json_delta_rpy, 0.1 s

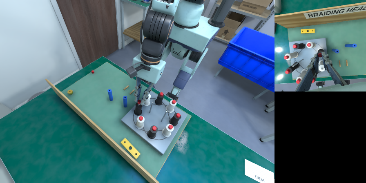R 513 82 154, 19 3 -98, 17 -99 0, 15. Base. Camera 760 233 589, -49 -34 -80, -63 77 6

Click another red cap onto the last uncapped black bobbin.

{"arm": {"position": {"x": -0.6, "y": -0.3, "z": -0.7}, "grip": 0.00}}
